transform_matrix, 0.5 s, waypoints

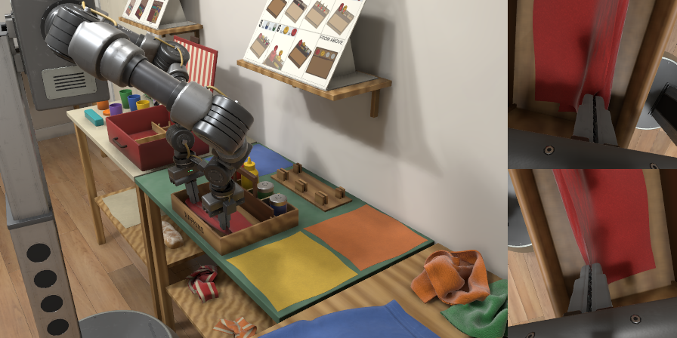R 383 -255 50, 7 21 -97, 99 14 10, 2. L 354 -68 49, 11 -7 -99, -98 -14 -10, 2. Base. Camera -45 -1450 842, 36 82 -44, 91 -42 -3
right matrix: -0.157 0.985 0.071 0.383 0.967 0.139 0.214 -0.255 0.201 0.103 -0.974 0.050; gripper: 0.002
left matrix: 0.136 -0.985 0.107 0.354 -0.987 -0.144 -0.065 -0.068 0.080 -0.096 -0.992 0.049; gripper: 0.002
base: 0.000 0.000 0.000

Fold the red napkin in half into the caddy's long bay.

right matrix: -0.152 0.987 0.049 0.406 0.968 0.139 0.209 -0.252 0.200 0.079 -0.977 0.083; gripper: 0.001
left matrix: 0.138 -0.987 0.082 0.377 -0.987 -0.145 -0.073 -0.065 0.084 -0.070 -0.994 0.083; gripper: 0.001
